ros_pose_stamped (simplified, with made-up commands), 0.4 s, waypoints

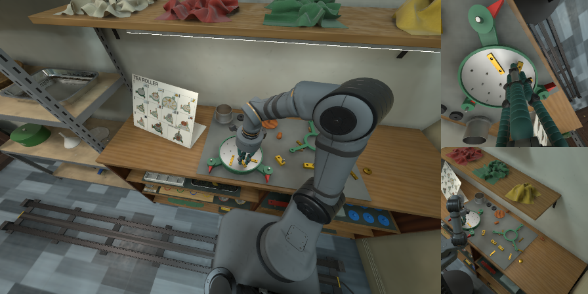R 387 140 72, 0 0 -100, -99 -10 0, 19. Base. Camera 12 182 675, 58 11 -81, 18 -98 0
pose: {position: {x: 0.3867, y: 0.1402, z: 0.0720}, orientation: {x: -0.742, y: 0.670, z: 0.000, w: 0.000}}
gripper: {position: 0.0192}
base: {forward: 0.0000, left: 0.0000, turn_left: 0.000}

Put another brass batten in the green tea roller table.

pose: {position: {x: 0.3868, y: 0.1402, z: 0.0685}, orientation: {x: -0.743, y: 0.670, z: 0.000, w: 0.000}}
gripper: {position: 0.0096}
base: {forward: 0.0000, left: 0.0001, turn_left: 0.000}
